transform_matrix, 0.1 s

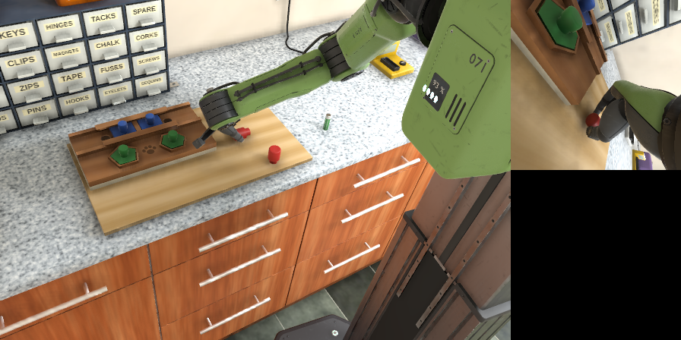R 205 -496 943, -56 -3 -83, 14 -99 -5, 14, tips 15 26 124, 15 66 125, 6 44 73, -10 40 65. Base. Camera 528 334 1722, -30 -63 -71, -93 35 8
matrix: 0.816 0.138 -0.561 0.205 0.143 -0.989 -0.035 -0.496 -0.560 -0.052 -0.827 0.943; gripper: 0.014; thumb: 0.015 0.026 0.124; index: 0.015 0.066 0.125; middle: 0.006 0.044 0.073; ring: -0.010 0.040 0.065
base: 0.000 0.000 0.000

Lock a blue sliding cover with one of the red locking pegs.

matrix: 0.816 0.138 -0.561 0.205 0.143 -0.989 -0.034 -0.496 -0.560 -0.052 -0.827 0.943; gripper: 0.000; thumb: 0.016 0.036 0.122; index: 0.016 0.056 0.123; middle: 0.006 0.044 0.071; ring: -0.010 0.040 0.062
